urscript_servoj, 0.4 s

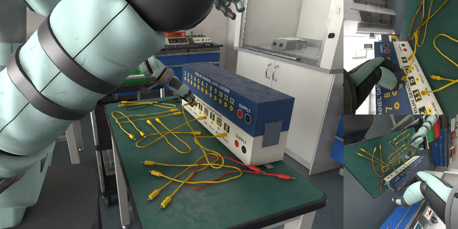R joints 136 54 -68 77 153 -122 -1, 499 -98 452, 46 -39 -80, 0 90 -44, 8, tips 13 24 105, 13 54 105, 6 37 63. L joints 98 91 -89 129 59 -45 24, 539 245 141, 57 30 -76, -48 88 -2, 0, tips 7 -32 103, 18 -49 105, 6 -38 52. Torso joints 178. Base. Camera 255 -554 458, 24 89 -39, 97 -26 -1
servoj([2.3712, 0.9399, -1.1829, 1.3433, 2.6634, -2.1224, -0.0217]) # right
rq_move(230) # right
set_thumb([0.013, 0.024, 0.105]) # right
set_index([0.013, 0.054, 0.105]) # right
set_middle([0.006, 0.037, 0.063]) # right
servoj([1.7170, 1.5968, -1.5583, 2.2557, 1.0281, -0.7783, 0.4213]) # left
rq_move(255) # left
set_thumb([0.007, -0.032, 0.103]) # left
set_index([0.018, -0.049, 0.105]) # left
set_middle([0.006, -0.038, 0.052]) # left
set_torso([0.178])
set_base([0.000, 0.000, 0.0000])

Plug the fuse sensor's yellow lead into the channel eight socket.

servoj([2.3707, 0.9390, -1.1831, 1.3421, 2.6626, -2.1226, -0.0224]) # right
rq_move(231) # right
set_thumb([0.013, 0.025, 0.105]) # right
set_index([0.013, 0.054, 0.106]) # right
set_middle([0.005, 0.037, 0.062]) # right
servoj([1.8177, 1.7146, -1.6338, 2.1394, 1.7091, -0.4799, -0.5668]) # left
rq_move(254) # left
set_thumb([0.014, -0.048, 0.097]) # left
set_index([0.017, -0.031, 0.097]) # left
set_middle([0.006, -0.037, 0.053]) # left
set_base([0.000, 0.000, 0.0002])
